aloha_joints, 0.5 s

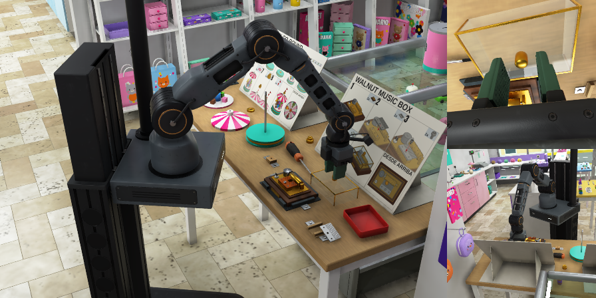R joints -16 48 96 0 36 -15, 527 135 77, 0 0 -100, 51 -86 0, 35. Torso joints 586. Base. Camera 400 -1330 1027, -13 85 -51, 99 13 -3
[-0.281, 0.834, 1.670, 0.003, 0.634, -0.258, 0.37, 0.586, 0.000, 0.000, 0.000]

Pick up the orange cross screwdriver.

[-0.464, 0.681, 1.825, -0.119, 0.532, 0.536, 0.67, 0.586, 0.000, 0.000, 0.000]
